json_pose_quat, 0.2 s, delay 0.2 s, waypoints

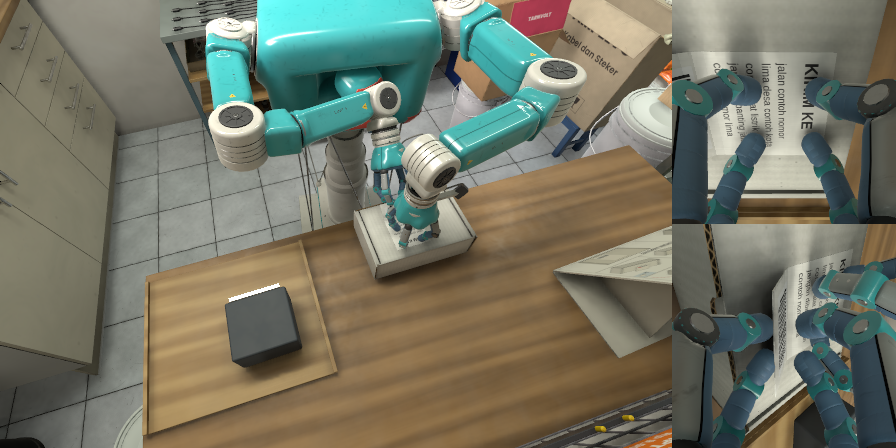R 426 56 895, 69 11 -71, 61 -61 50, 22, tips 0 -17 121, 19 0 122, 0 18 122, -15 0 120. L 500 65 884, 0 0 -100, 58 81 1, 39, tips 0 26 123, 27 0 123, 0 -26 123, -26 0 123. Base. Camera 830 -116 1488, -53 4 -85, 13 99 -4
{"right": {"position": [0.426, 0.056, 0.895], "rotation": [0.117, 0.823, 0.423, 0.360], "gripper": 0.022, "thumb": [0.000, -0.017, 0.121], "index": [0.019, 0.000, 0.122], "middle": [0.000, 0.018, 0.122], "ring": [-0.015, 0.000, 0.120]}, "left": {"position": [0.500, 0.065, 0.884], "rotation": [0.001, 0.306, 0.952, 0.002], "gripper": 0.039, "thumb": [0.000, 0.026, 0.123], "index": [0.027, 0.000, 0.123], "middle": [0.000, -0.026, 0.123], "ring": [-0.026, 0.000, 0.123]}, "base": [0.000, 0.000, 0.000]}

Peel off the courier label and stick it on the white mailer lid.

{"right": {"position": [0.423, 0.055, 0.897], "rotation": [0.118, 0.824, 0.423, 0.359], "gripper": 0.027, "thumb": [0.000, -0.020, 0.123], "index": [0.019, 0.000, 0.123], "middle": [0.000, 0.020, 0.123], "ring": [-0.030, 0.000, 0.124]}, "left": {"position": [0.501, 0.066, 0.875], "rotation": [-0.005, 0.308, 0.952, 0.003], "gripper": 0.043, "thumb": [0.000, 0.027, 0.123], "index": [0.027, 0.000, 0.124], "middle": [0.000, -0.029, 0.124], "ring": [-0.030, 0.000, 0.124]}, "base": [-0.001, 0.000, 0.000]}
